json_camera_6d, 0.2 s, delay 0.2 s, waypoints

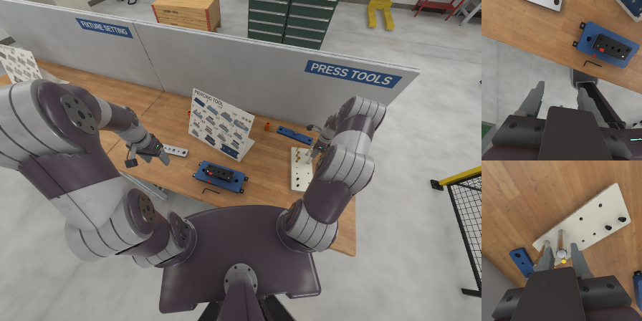R 402 -42 869, 1 50 86, -57 71 -41, 36. L -330 -2 638, -1 50 87, 99 15 -8, 66. Base. Camera 866, 0 -50 -86
{"right": {"position": [0.402, -0.042, 0.869], "rotation": [0.824, 0.485, -0.293, -0.567, 0.714, -0.412], "gripper": 0.036}, "left": {"position": [-0.330, -0.002, 0.638], "rotation": [0.168, -0.855, 0.491, 0.986, 0.148, -0.079], "gripper": 0.066}, "base": [0.000, 0.000, 0.000]}

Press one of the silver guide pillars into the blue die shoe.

{"right": {"position": [0.404, -0.033, 0.885], "rotation": [0.820, 0.495, -0.288, -0.572, 0.706, -0.417], "gripper": 0.036}, "left": {"position": [-0.331, -0.001, 0.638], "rotation": [0.168, -0.853, 0.494, 0.986, 0.149, -0.078], "gripper": 0.066}, "base": [0.000, 0.000, 0.001]}
